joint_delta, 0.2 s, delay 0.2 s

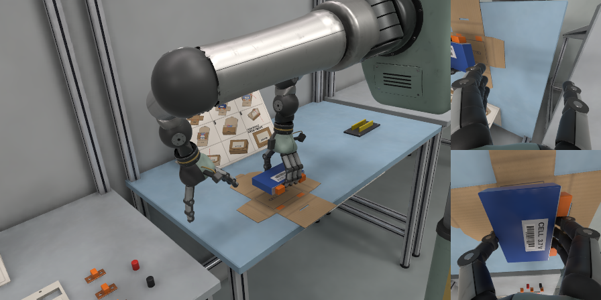R joints 84 -3 -115 92 -57 -9 5, 403 118 76, 1 15 -99, -100 3 -1, 85, tips 0 -53 145, 23 49 147, 0 49 147, -23 49 147. L joints 64 84 -86 109 -61 7 25, 398 394 128, 3 -33 -94, -1 94 -33, 126, tips 0 76 145, 23 -74 147, 0 -74 147, -23 -74 147. Torso joints 860. Base. Camera -285 848 649, 72 -55 -42, -64 -77 -9

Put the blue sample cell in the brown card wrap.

R505496498504507502493486t500533496i500481499m500480499r500480499 L505490502488480518496500 T499 B500500500
